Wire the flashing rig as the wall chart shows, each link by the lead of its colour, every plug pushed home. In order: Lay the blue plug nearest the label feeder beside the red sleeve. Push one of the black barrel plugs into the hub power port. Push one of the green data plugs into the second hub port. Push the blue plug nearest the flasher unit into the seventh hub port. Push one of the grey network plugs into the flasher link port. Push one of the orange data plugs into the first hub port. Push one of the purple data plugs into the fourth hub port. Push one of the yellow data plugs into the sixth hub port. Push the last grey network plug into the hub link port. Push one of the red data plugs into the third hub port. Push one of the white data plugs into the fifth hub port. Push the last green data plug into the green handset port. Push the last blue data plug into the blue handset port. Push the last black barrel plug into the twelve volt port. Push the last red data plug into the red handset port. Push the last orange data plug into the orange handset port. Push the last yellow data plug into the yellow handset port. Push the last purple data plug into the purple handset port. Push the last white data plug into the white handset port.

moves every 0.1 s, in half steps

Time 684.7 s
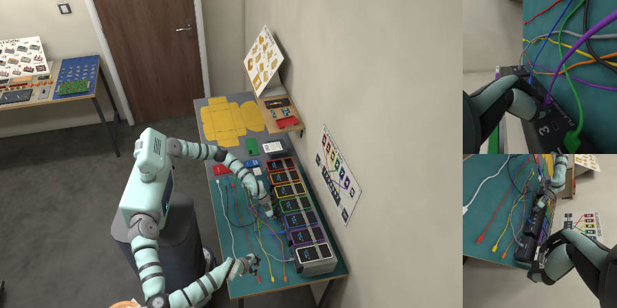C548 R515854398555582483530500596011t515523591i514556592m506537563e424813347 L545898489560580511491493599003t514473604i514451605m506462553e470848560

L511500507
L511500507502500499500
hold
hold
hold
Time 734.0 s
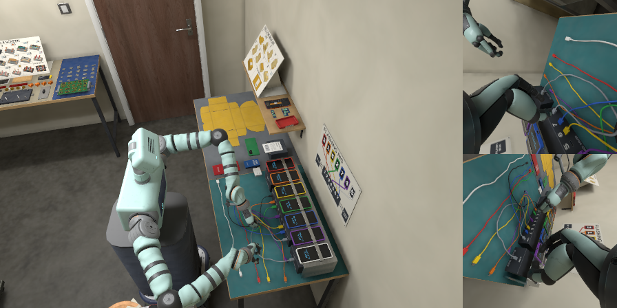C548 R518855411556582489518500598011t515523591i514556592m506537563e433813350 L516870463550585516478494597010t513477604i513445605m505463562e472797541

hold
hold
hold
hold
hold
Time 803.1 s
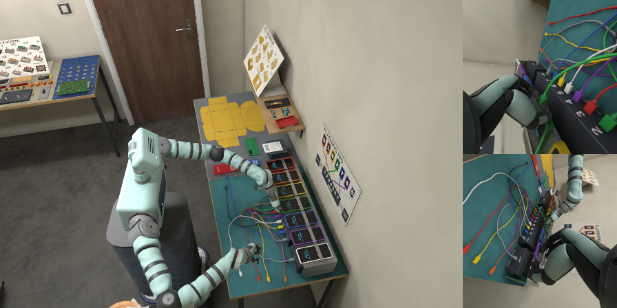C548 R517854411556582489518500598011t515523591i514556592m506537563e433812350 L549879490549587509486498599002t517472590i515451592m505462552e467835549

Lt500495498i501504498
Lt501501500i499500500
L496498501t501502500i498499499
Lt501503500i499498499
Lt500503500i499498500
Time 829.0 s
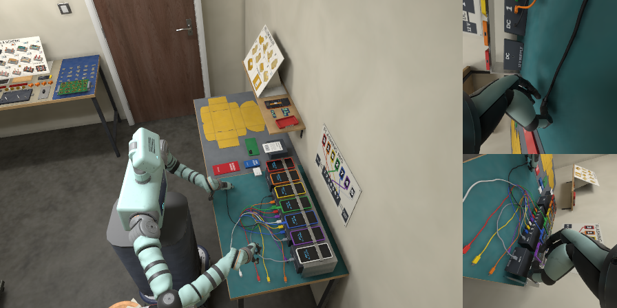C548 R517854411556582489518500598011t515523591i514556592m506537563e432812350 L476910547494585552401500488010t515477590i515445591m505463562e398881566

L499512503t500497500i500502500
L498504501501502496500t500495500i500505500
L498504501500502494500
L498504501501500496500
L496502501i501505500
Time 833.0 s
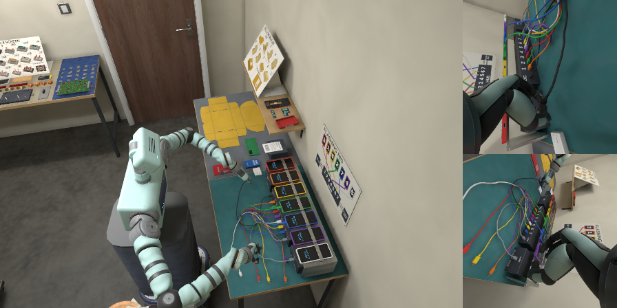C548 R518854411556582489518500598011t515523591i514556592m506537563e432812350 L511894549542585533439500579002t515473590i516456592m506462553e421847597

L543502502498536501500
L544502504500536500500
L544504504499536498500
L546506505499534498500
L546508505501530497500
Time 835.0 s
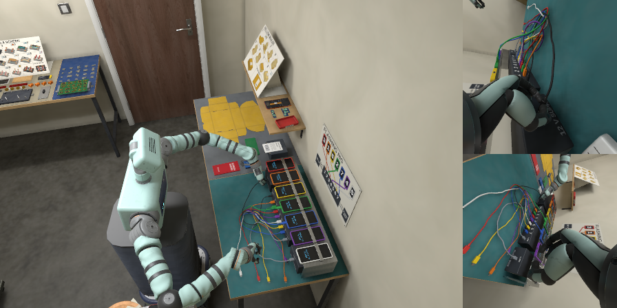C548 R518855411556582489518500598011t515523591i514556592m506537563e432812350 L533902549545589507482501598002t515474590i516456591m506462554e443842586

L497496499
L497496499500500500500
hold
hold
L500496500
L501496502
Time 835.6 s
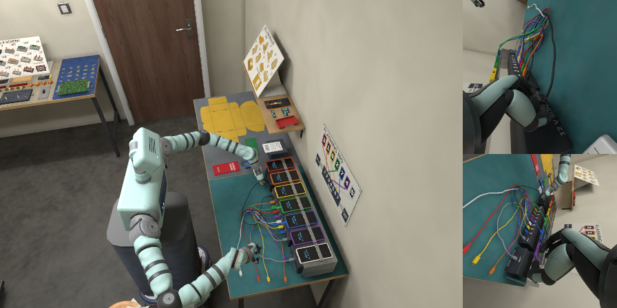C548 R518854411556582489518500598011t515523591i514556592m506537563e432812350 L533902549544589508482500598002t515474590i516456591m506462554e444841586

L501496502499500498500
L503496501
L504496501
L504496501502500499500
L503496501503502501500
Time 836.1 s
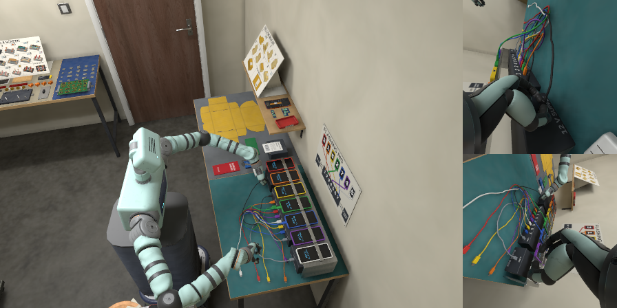C548 R517854411556582489518500598011t515523591i514556592m506537563e432812350 L534901549545589508482500598002t515474590i516455591m506462554e444842585

L503496501503504501500t499496498i500504498
L503496501t499495498i500505498
Lt499494498i501506497m500500499
Lt499493497
Li501507496
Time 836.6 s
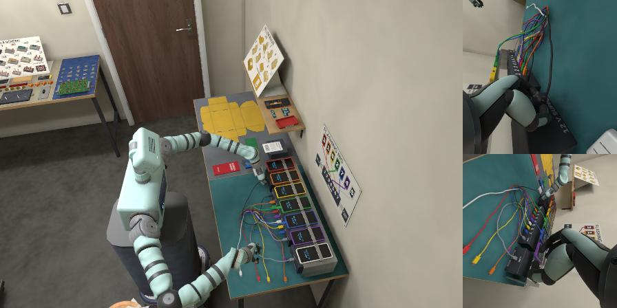C548 R517854411556582489518500598011t515523591i514556592m506537563e432812350 L534901549545589508484499599002t516474591i517456592m506462553e445841584

Lt499492496
L501498502t500488494i502511493
L501498504502502499500t501483491i504515489
L503496503t501483490i504515488
L505498502502502499500t501481490i504517488
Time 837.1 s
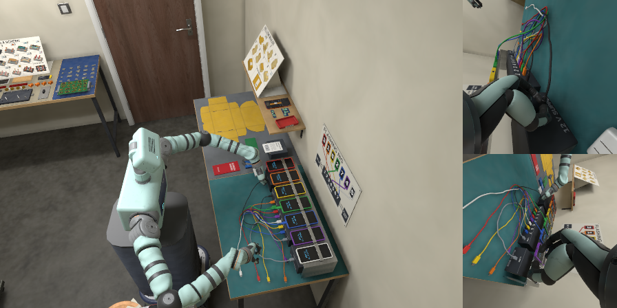C548 R517854411556582489518500598011t515523591i514556592m506537563e432812350 L535901549545589508485498599002t516474591i516456591m506462553e446841584

L506498504
L506498504
L506498504500500500500
L508498506
hold
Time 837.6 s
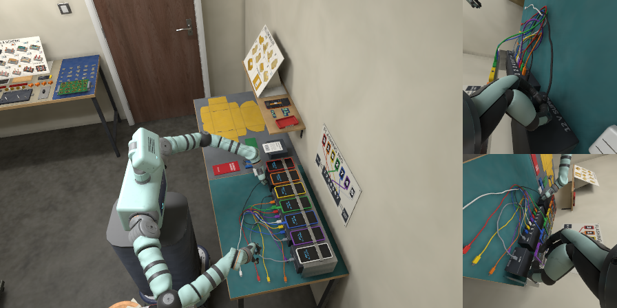C548 R517854411556582489518500598011t515523591i514556592m506537563e432812350 L535901549545589508486498599001t517473591i516456592m506462553e446842583

hold
hold
hold
hold
Lt498482489i504517487
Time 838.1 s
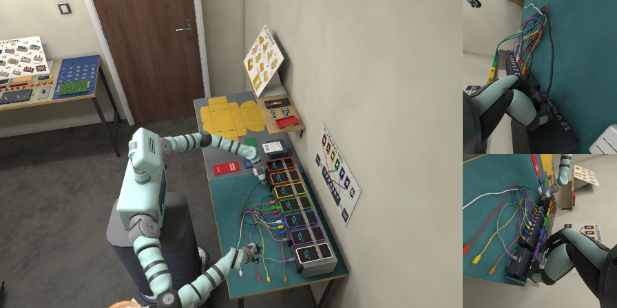C548 R517854411556582489518500598011t515523591i514556592m506537563e432812350 L536901549545589508486498599001t518473591i516456592m506462553e447842583

hold
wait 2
L504496505
L506496506
L507496508
L510496509t497482488
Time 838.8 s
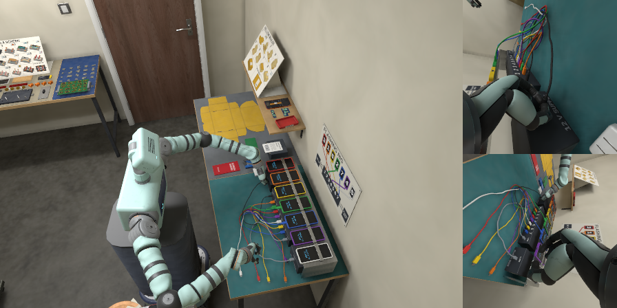C548 R517854411556582489518500598011t515523591i514556592m506537563e432812350 L536901550545589508486498599001t518473591i516456592m506462553e447842582

hold
hold
hold
hold
hold
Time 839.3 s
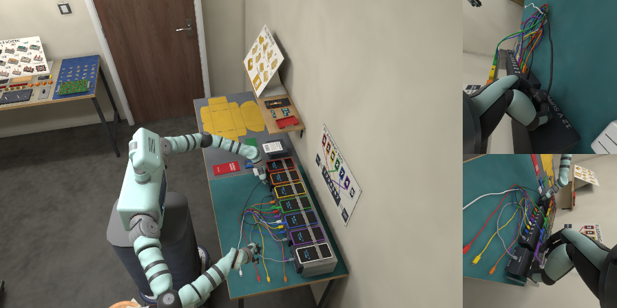C548 R517854411556582489518500598011t515523591i514556592m506537563e432812350 L537901550545589508486498599001t518472591i516455592m506462553e447842582

L497496503
L492498503t497486492i503514491
L492498503t499495497i501505497
Lt501501500i500500499
Lt502502500i500499499
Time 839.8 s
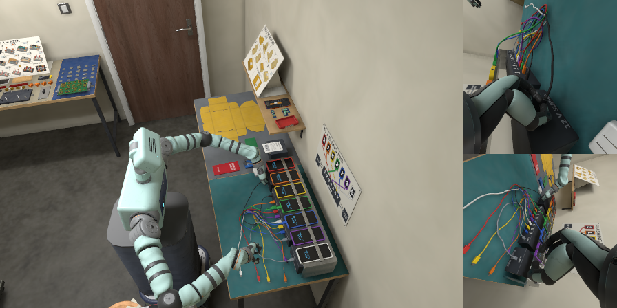C548 R518854411556582489518500598011t515523591i514556592m506537563e432812350 L536901550545589508486498599002t517473591i515454593m506462553e446841583

Lt501503500i500498499
Lt501503500i500498500
Lt499505500i499493500m500500501
Lt498502500m500501505
Lt498499499m500500505
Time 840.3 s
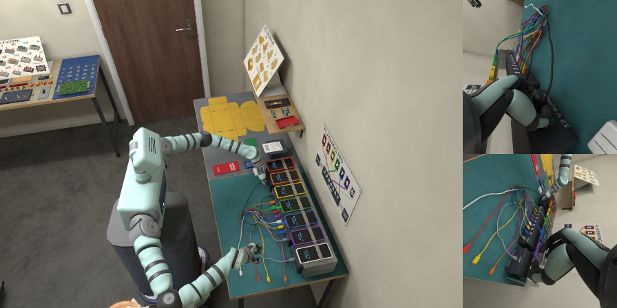C548 R518854411556582489518500598011t515523591i514556592m506537563e432812350 L536901550545589508486498599009t516477591i515447592m506463556e446841583

Li500498499m500500505
Lt499498499i500500499m500500505
Lt499499500
hold
hold
L496490499
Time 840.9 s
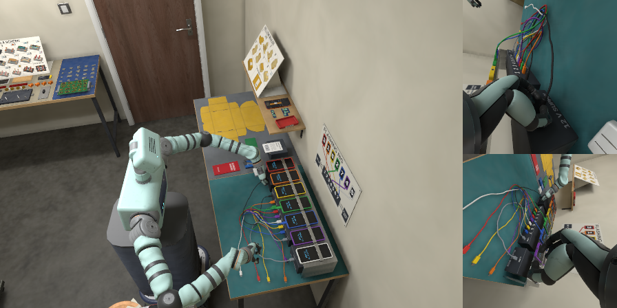C548 R518854411556582489518500598011t515523591i514556592m506537563e432812350 L536901550545589508486498599007t515475590i515446591m506463562e446841583

L491482499
L482468498
L473452497e485468531
L459438491e477456542
L443428489
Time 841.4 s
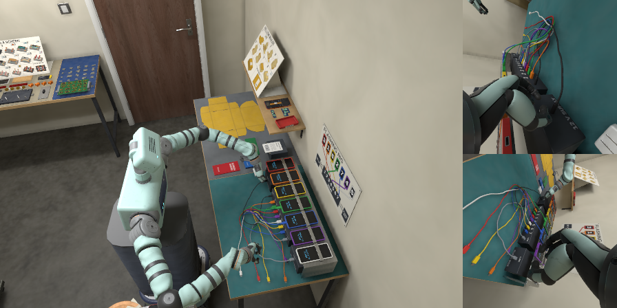C548 R518854411556582489518500598011t515523591i514556592m506537563e432812350 L530891549545589509485497599007t515475590i515446591m506463562e442834591

L430430487
L421434486
L416444485
L420454484
L438466488
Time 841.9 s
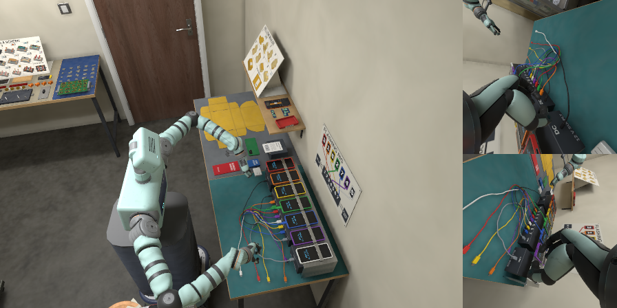C548 R517854411556582489518500598011t515523591i514556592m506537563e432812350 L509875545546588509485497599007t515475590i515446591m506463562e428820604

L459478491
L479488495
hold
L498498501
hold
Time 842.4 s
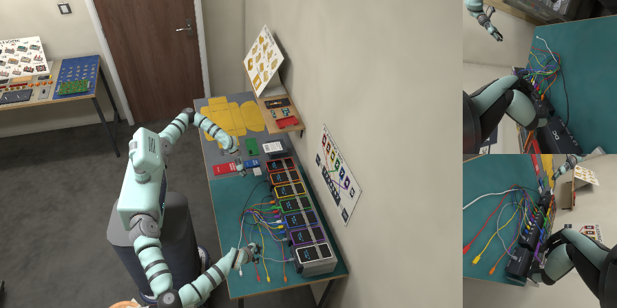C548 R518855411556582489518500598011t515523591i514556592m506537563e432812350 L504873544545589509486498599007t515475590i515446591m506463562e425817605

B500501501
B499509510
B498523527
B497537543
B496547554
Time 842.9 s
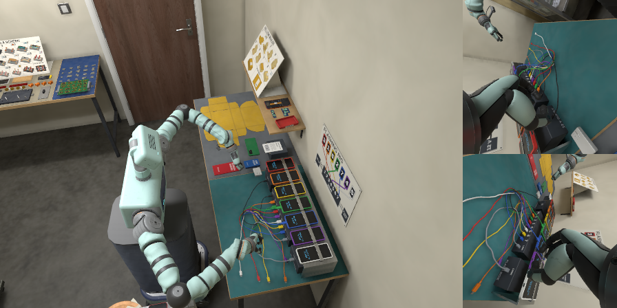C548 R521855429557582495511499599011t515523591i514556592m506537563e441812363 L498872561544589513478497597007t515475590i515446591m506463562e414817618

B496550557
B496546553
B497536542
B499521525
hold
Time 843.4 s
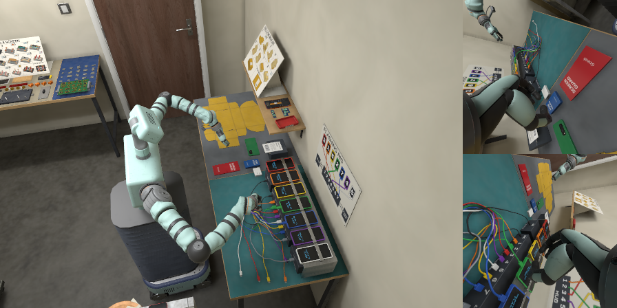C548 R523854479558582503494501600011t515523591i514556592m506537563e456812395 L477873604542589518462499592007t515475590i515446591m506463562e387817642

hold
hold
hold
hold
hold
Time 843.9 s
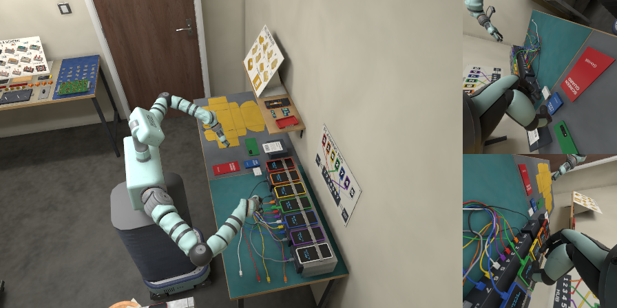C548 R524855477557582504494500600011t515523591i514556592m506537563e457812396 L478873602541589519462498592007t515475590i515446591m506463562e387817642

hold
hold
hold
hold
R496498495500504500500 L497498499499496498500
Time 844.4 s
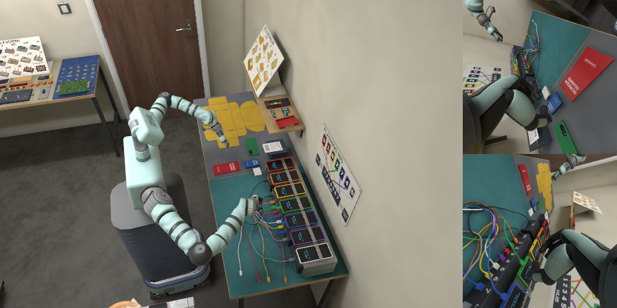C548 R524855476557582504494500600011t515523591i514556592m506537563e457812396 L478872602541589519462498592007t515475590i515446591m506463562e387817642

R495500487500508500500 L497500499498492494500
R495506474499516498500 L497500499497488491500
R495510462499524498500 L497502497495482487500
R493512451500528500500 L498502494494476483500
R492516443500532500500i500501500 L497502492491474482500
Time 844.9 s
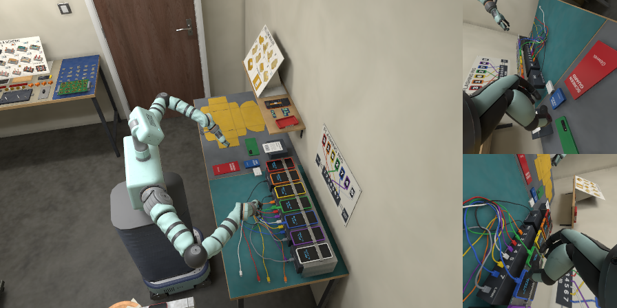C548 R523857468557582493511500599011t515523591i514556592m506537563e452810392 L478873602547585523448506586007t515475590i515446591m506463562e383818642

R492516441499534498500 L497502492492476484500
R492516441497536499500t500499500 L498502494495478485500
R494516443497536499500 L499502498496484489500
R494516443499536498500 L500500500497490492500
R494518443500536500500
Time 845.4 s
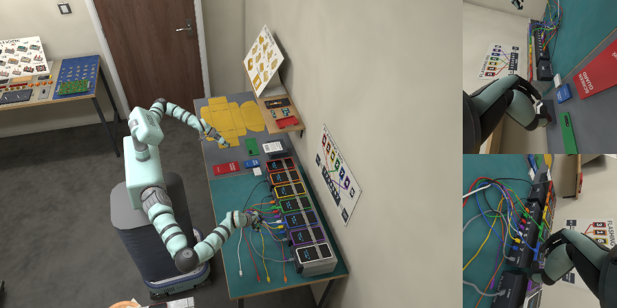C548 R521862451553581474544501590012t515522591i514557592m506537563e444808387 L478874601552581526436517575007t515475590i515446591m506463562e378828641

R494516441497536499500
R494518441497534499500
R494520441499534498500
R494526441499536498500
R494532441498536501500
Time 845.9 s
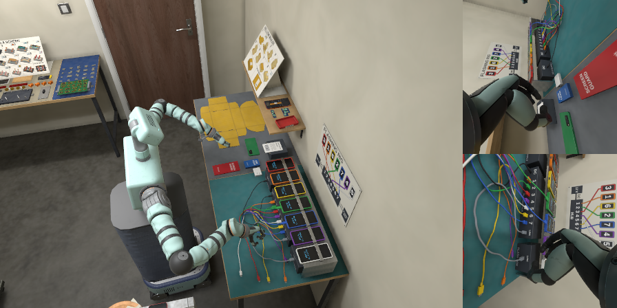C548 R520869434542580457571500570012t515522591i514557592m506537563e439808384 L479874601552581527436517575007t515475590i515446591m506463562e378829641

R494542443498536501500
R494550443497536499500
R494554441497536499500
R494556441499534498500
R496558446499532498500
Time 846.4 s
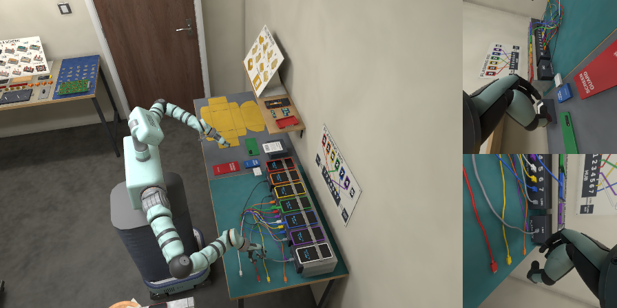C548 R518883417525580445591500542012t515522591i514557592m506537563e438816384 L479874601552581527436517575007t515475590i515446591m506463562e378829641

R497558455497530499500
R497556467497524499500
R497556480500518500500
R497550491500514500500
R497540497497510499500
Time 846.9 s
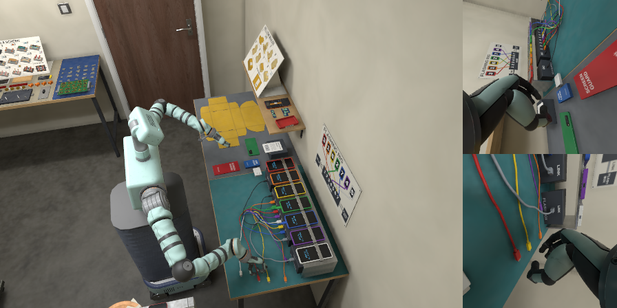C548 R518900408513579441598500522012t515522591i514557592m506537563e438830387 L479874601552581527436517575007t515475590i515446591m506463562e378829641

R498526501
R498516501500502500500
hold
hold
hold
hold
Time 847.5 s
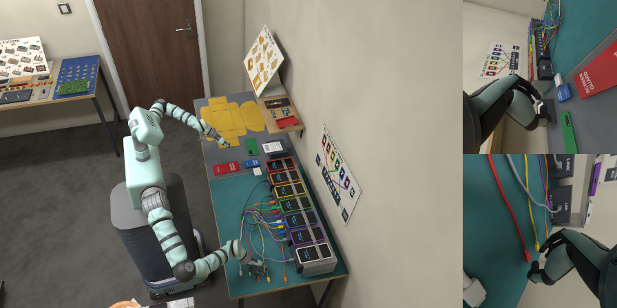C548 R517904408512579440598500519012t515522591i514557592m506537563e439834388 L479874601552581527436517575007t515475590i515446591m506463562e378829641

hold
R501496502
hold
hold
hold
R497506499e505500502
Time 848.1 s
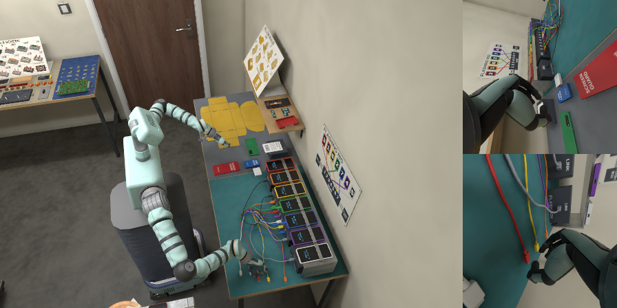C548 R518904409512579440598500519012t515522591i514557592m506537563e439834388 L479874601552581527436517575007t515475590i515446591m506463562e378829641

R497516497500502500500
R499522496
R499524498500502500500
R499516498
R497508499t500503500i500497500
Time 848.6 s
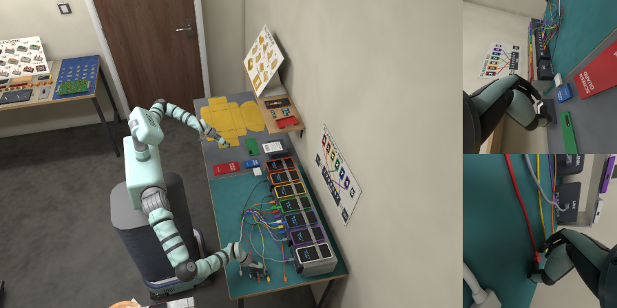C548 R518910408511579439598500518012t514522591i514557592m506537563e440838390 L479874601552581527436517575007t515475590i515446591m506463562e378829641

R496504501501500496500t500505500i500495500
R498502501502500493500
R497502499502500495500i501495500
Ri501495500
R497500499i501494500
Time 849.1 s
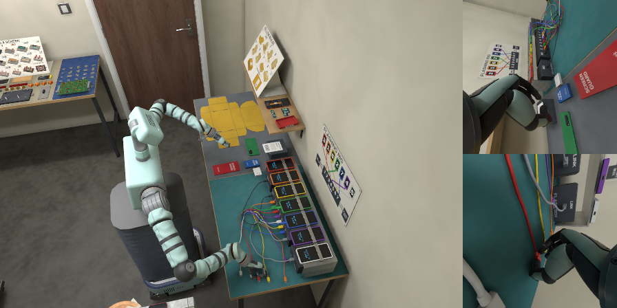C548 R518910408514579440598496518006t514526591i515552592m506537563e439839390 L478874601552581527436517575007t515475590i515446591m506463562e378829641

Rt501502500
Rt501502500i501494500
Rt501503499i501494499
Rt501502498i501496497
R497502497t501508495i502490493m500500498
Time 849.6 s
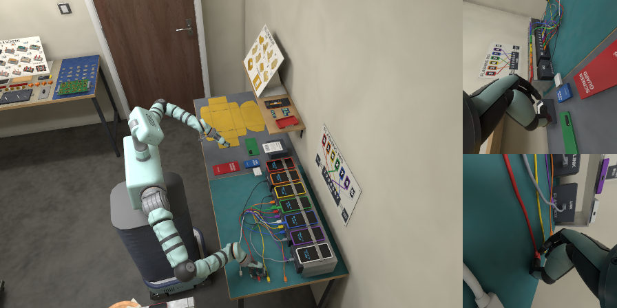C548 R518910408514579440598496518003t515528590i515550592m506537563e439838390 L479874601552581527436517575007t515475590i515446591m506463562e378829641

Rt502514492i503485490m500500497
R497496499t502515492i503484490
R497492499t502516491m500500497
R496484501500498500500t502515492i503485491
R494474506t501510495i502489494m500500497
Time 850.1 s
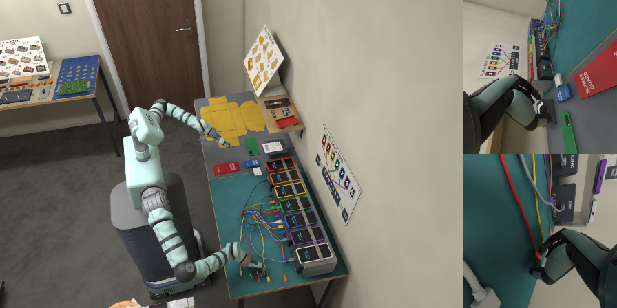C548 R518908408514579440598496519002t515528590i516549592m506537558e438837389 L479874601552581527436517575007t515475590i515446591m506463562e378829641

R489462517498492501500t501507497i501492496
R483452529499486503500m500500497
R476444545499482503500t501508496i499492495
R470440558499478503500t501510495i501490494m500500498
R466442572499474503500t502512494i502489493m500500498
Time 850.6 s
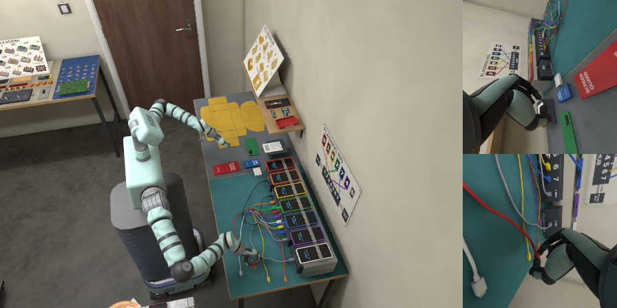C548 R512894420523578442594498535002t514528590i516548592m506537555e437829386 L479874601552581527436517575007t515475590i515446591m506463562e378829641

R466450582499472503500t502514493i502487492e510476499
R468460588501474502500t502515491i503486490m500501498
R470468594501474502500t502517490i504484489
R469476598501474502500
R470480600500476500500
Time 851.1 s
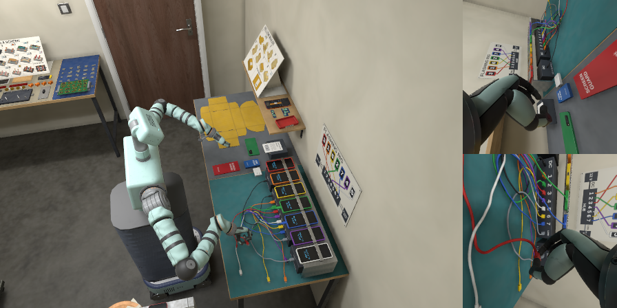C548 R504885446535579449582500557003t515528590i515548592m506538552e441830388 L479874601552581527436517575007t515475590i515446591m506463562e378829641

R470480600500476500500t502515491i503486490
R470480600500476500500t501511494i502490494
R470480600500476500500t501507496i502493496e538540548
R472480599502474499500
R474480599503474501500 L497498499
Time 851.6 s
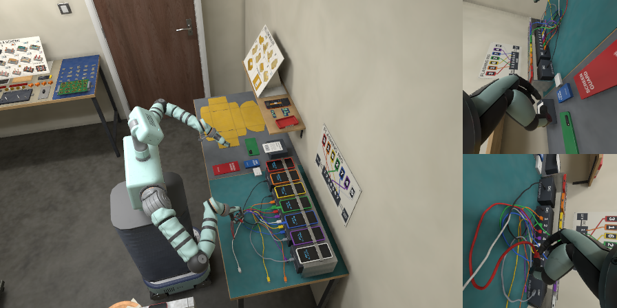C548 R497881475546579459567500575003t515528590i517548592m506538552e451842400 L479874601552581527436517575007t515475590i515446591m506463562e378829641

R478482599501474502500
R490482597500474500500
R502482595502472499500
R515482595502468499500t501509496i500491495e547492560
R525482595502466499500t501511495i500489494
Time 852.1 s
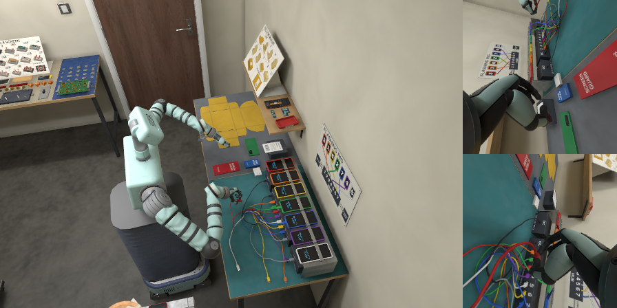C548 R498877503556579473544500590003t515528590i516548592m506538552e462848419 L478874601552581527436517574007t515475590i515446591m506463562e378829641

R535482592500466500500t502513494i502488493
R537482591500466500500t502515492i503486491
R539484590503466501500t502516491i503485490
R539482592504466501500t502517490i504484489
R540484590502466499500
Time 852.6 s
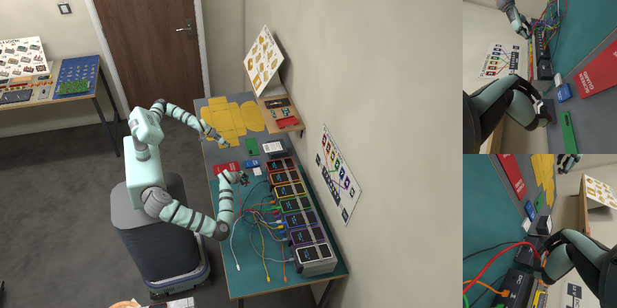C548 R509873530561579491513501599003t514528590i515548592m506538552e473842436 L478874601552581527436517574007t515475590i515446591m506463562e378829641

R541486585503466501500
R543492578503470503500
R546498571503474503500
R549506559502478506500
R548512546502482506500
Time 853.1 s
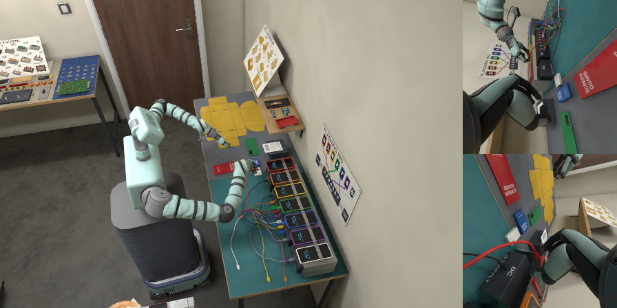C548 R521874551558581507487501599003t514528590i515548592m506538552e479834454 L478874601552581527436517574007t515475590i515446591m506463562e378829641

R544514535501488504500
R541514526501492504500
R533512514503494503500
R524508506503498501500
R515504501
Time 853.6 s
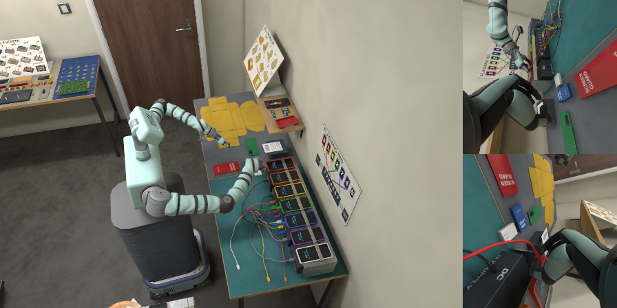C548 R530878558555583511481500598003t514528590i515548592m506538552e478832466 L478874601552581527436517574007t515475590i515446591m506463562e378829641

R508502497500500500500t502515491i503486490
R503500497t501511494i502489493
Rt501507496i501492495
R499496496
Ri498493496
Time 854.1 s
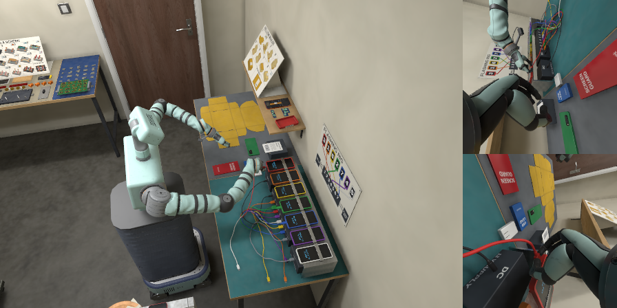C548 R531878557555583511481500598003t514527590i515548592m506538552e478832467 L478874601552581527436517575007t515475590i515446591m506463562e378829641

Rt502508497
hold
hold
R496496495
hold
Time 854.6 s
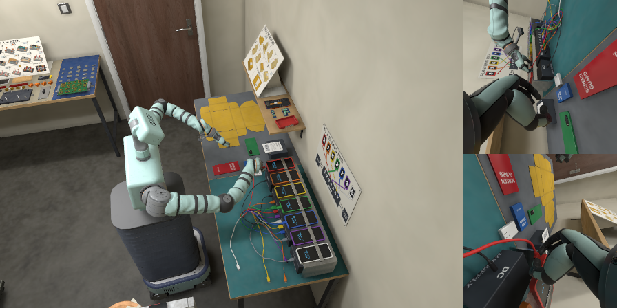C548 R531878557555583511481500598003t515528590i516548592m506538552e478832467 L478874601552581527436517575007t515475590i515446591m506463562e378829641

R499498496
hold
hold
R499496498
R499496498499502498500
hold
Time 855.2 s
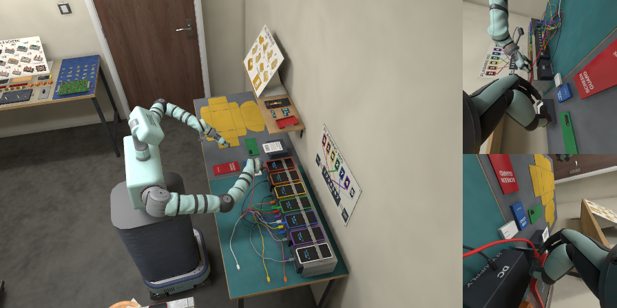C548 R532878557555583510481500598003t515528590i516548592m506538552e478832467 L478874601552581527436517575007t515475590i515446591m506463562e378829641

hold
hold
R499496498501500502500
R499496498499498504500
R497496499499498504500
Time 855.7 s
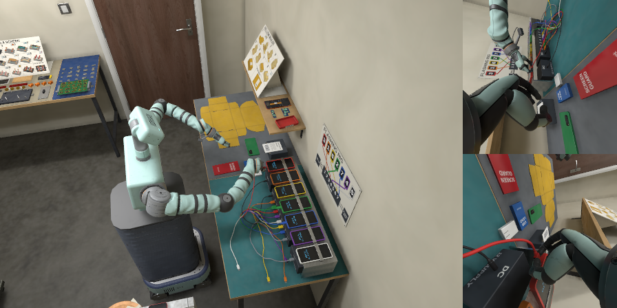C548 R532878557554584510481500598003t515528590i516548592m506538552e478832468 L478874601552581527436517575007t515475590i515446591m506463562e378829641

R497496499499498504500
hold
hold
hold
hold
R499496496501498502500
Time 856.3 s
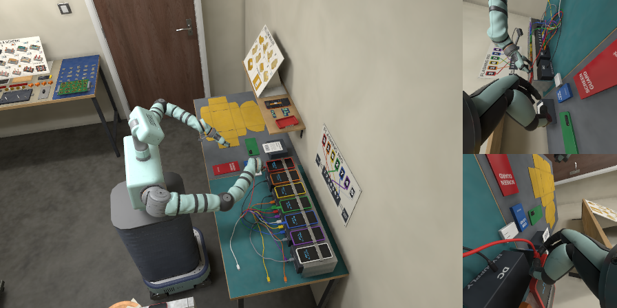C548 R532878557552585510480500598003t515528590i516548592m506538552e478832469 L478874601552581527436517575007t515475590i515446591m506463562e378829641

R501496496
R503496497
R504496499
R502496499
R504496499497498499500
